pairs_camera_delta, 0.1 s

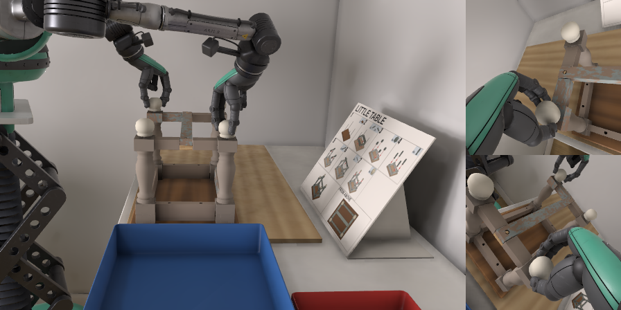R -14 -62 971, -4 96 26, -48 -25 84, 32, tips 15 24 124, 24 69 125, 6 72 125, -10 40 61, -21 40 55. L -213 -145 1235, -4 96 27, -68 17 -71, 32, tips 16 -22 124, 24 -69 126, 6 -69 125, -9 -40 61, -21 -40 55. Base. Camera 459, 4 -96 -27

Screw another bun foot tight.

R: position x=+0 y=-2 z=+2 rotation rx=-0.5 ry=+22.7 rz=+6.3 grip=-15 thumb thumb_x=+1 thumb_y=+12 thumb_z=-3 index index_x=-1 index_y=-5 index_z=-1 middle middle_x=+0 middle_y=-7 middle_z=-2 ring ring_x=+0 ring_y=+1 ring_z=-3 little little_x=+0 little_y=+0 little_z=-2 | L: position x=+1 y=-1 z=+2 rotation rx=-0.5 ry=+21.7 rz=+6.0 grip=-14 thumb thumb_x=+0 thumb_y=-15 thumb_z=-3 index index_x=-1 index_y=+7 index_z=-1 middle middle_x=+0 middle_y=+4 middle_z=-2 ring ring_x=+0 ring_y=+0 ring_z=-3 little little_x=+0 little_y=+0 little_z=-2 | base forward=+0 left=+0 turn_left=+0.0
